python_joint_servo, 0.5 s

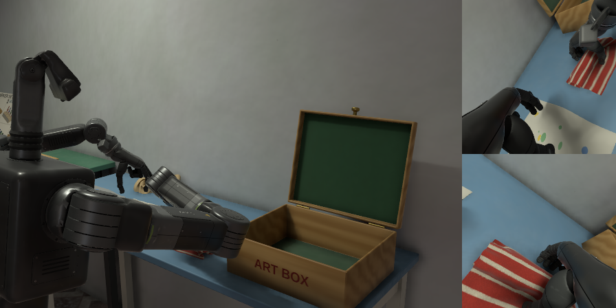R joints 79 12 -77 95 32 -98 85, 551 8 17, 0 0 -100, 97 -23 0, 70, tips 15 4 124, 21 89 125, 4 89 125, -13 90 121, -28 91 109. L joints 93 64 -75 106 85 -63 7, 538 257 122, 0 0 -100, -82 57 0, 60, tips 15 -9 125, 24 -84 125, 6 -84 126, -10 -40 66, -21 -39 59. Torso joints 172. Base. Camera -420 -942 615, 75 62 -25, 63 -77 -1
right.servo_j([1.380, 0.216, -1.343, 1.659, 0.560, -1.719, 1.492])
right.gripper.move(0.070)
right.move_thumb(0.015, 0.004, 0.124)
right.move_index(0.021, 0.089, 0.125)
right.move_middle(0.004, 0.089, 0.125)
right.move_ring(-0.013, 0.090, 0.121)
right.move_little(-0.028, 0.091, 0.109)
left.servo_j([1.631, 1.119, -1.305, 1.847, 1.489, -1.093, 0.123])
left.gripper.move(0.060)
left.move_thumb(0.015, -0.009, 0.125)
left.move_index(0.024, -0.084, 0.125)
left.move_middle(0.006, -0.084, 0.126)
left.move_ring(-0.010, -0.040, 0.066)
left.move_little(-0.021, -0.039, 0.059)
torso.move(0.172)
base.move(0.000, 0.000, 0.000)

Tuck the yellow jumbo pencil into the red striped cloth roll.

right.servo_j([1.375, 0.214, -1.346, 1.652, 0.554, -1.711, 1.492])
right.move_middle(0.004, 0.090, 0.125)
right.move_ring(-0.013, 0.089, 0.121)
right.move_little(-0.028, 0.090, 0.109)
left.move_thumb(0.015, -0.010, 0.125)
left.move_ring(-0.010, -0.041, 0.066)
left.move_little(-0.021, -0.040, 0.059)
